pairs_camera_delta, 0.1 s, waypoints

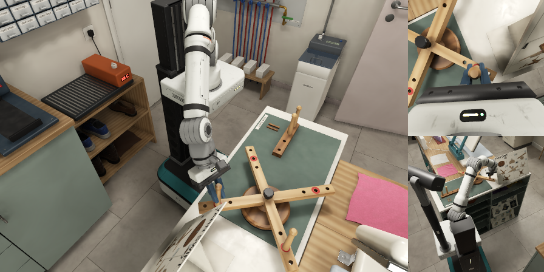R 43 179 797, 29 86 42, -78 46 -43, 16. Base. Camera 820, -2 -70 -71

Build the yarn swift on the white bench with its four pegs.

position x=+0 y=+0 z=+0 grip=+24
